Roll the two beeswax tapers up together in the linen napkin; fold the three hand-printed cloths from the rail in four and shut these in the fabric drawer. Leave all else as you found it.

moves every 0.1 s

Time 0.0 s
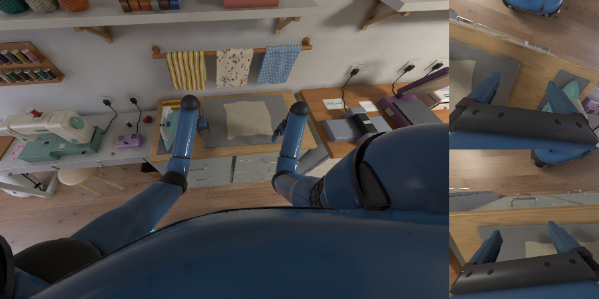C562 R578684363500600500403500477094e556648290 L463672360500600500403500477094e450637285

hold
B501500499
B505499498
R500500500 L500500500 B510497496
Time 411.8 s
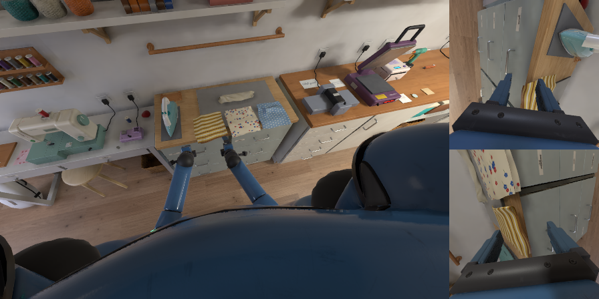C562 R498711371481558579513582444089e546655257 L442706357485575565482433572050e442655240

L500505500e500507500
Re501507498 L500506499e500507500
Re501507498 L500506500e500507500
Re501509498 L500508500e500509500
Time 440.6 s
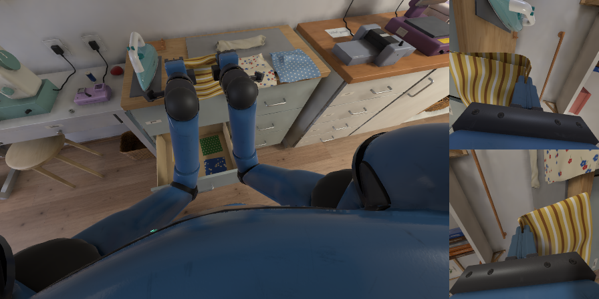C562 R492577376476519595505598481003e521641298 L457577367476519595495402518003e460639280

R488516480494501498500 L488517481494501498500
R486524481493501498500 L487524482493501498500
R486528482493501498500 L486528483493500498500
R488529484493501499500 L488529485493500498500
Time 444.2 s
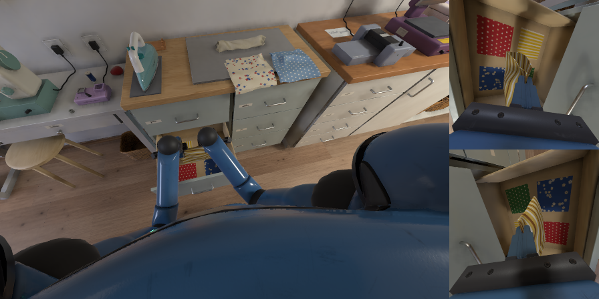C562 R476675349491592539522540411003e531652272 L441675340491591540478459589003e442654244

R501531495490500498500 L501531496490500498500
R501530496490500498500 L501530496490500498500
R501527497491500498500 L501526496491500498500
R501522497493500498500 L501521497493500498500
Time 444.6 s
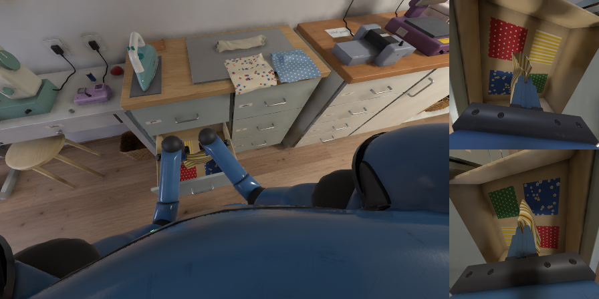C562 R476686347494596527523528407003e531652274 L441687339493596527477472593003e442654246

R501516497495500499500 L501516498495500498500
R501510498497500499500 L500510498496500499500
L500504499
hold
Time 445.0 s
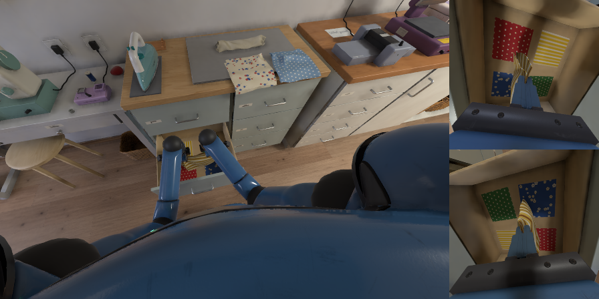C562 R476692346495597522523522405003e530652275 L442692338495598522477478595003e442654248

hold
hold
hold
hold
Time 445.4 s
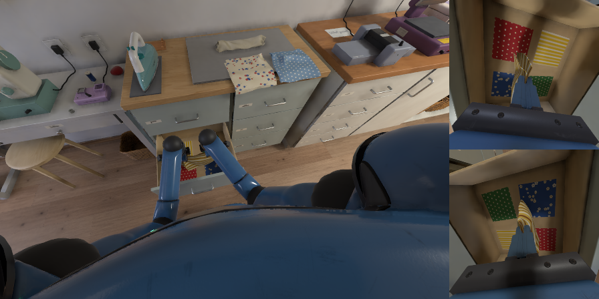C562 R476691346495597522523522405003e530652275 L442692338495597522477478595003e442654248

hold
hold
hold
hold
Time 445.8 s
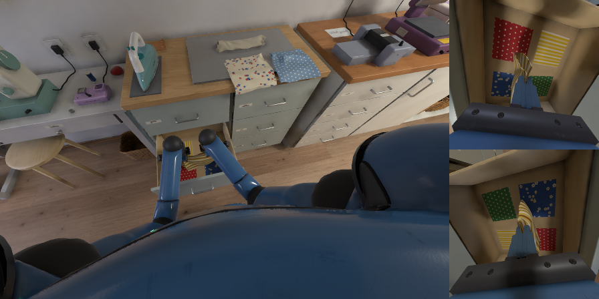C562 R476691346495597522523523405003e530652275 L442692338495597522477478595003e442654248

hold
hold
hold
R499502500497500500500 L500502500498500500500
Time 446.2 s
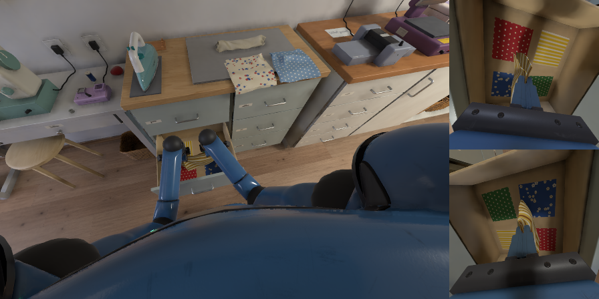C562 R476692346495598521523522405003e530652275 L442692338495598521477478595003e442654248

R499504500494500500500 L499504500495501499500
R500506501492500499500 L499505501492501498500
R500507500491500498500 L500507501491500498500
R499507500491500498500 L500508500491500498500
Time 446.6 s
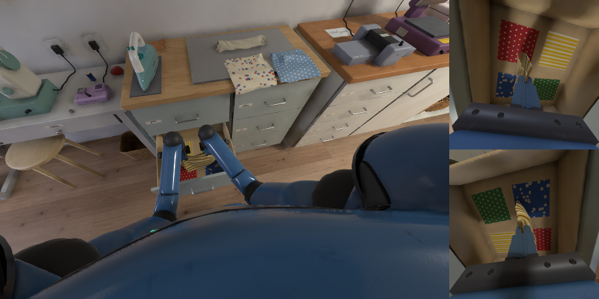C562 R476694347497600509523510403003e528650279 L441695338498599510477490597003e442652253

R500508501492500498500 L500507500492500498500
R500507502493500498500 L500506502493500499500
R499505504495500499500 L499506504495500499500
R497505510496500499500 L497505510496500499500
